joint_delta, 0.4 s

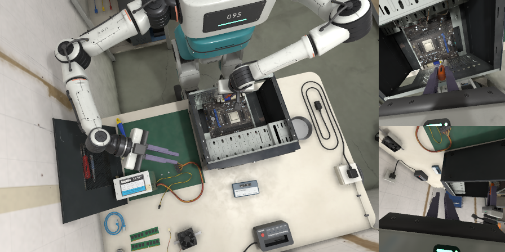R joints 80 77 -80 87 140 -60 -70, 531 -305 1019, 36 77 -53, -91 42 0, 16. L joints 118 2 -120 106 -57 58 75, 309 -21 895, -15 1 -99, -16 -99 2, 20. Torso joints 346. Base. Camera 609 -260 1802, -22 5 -97, 25 97 -1

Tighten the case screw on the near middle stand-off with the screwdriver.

R500500500500500500500500 L543393442431633439909480 B500500500
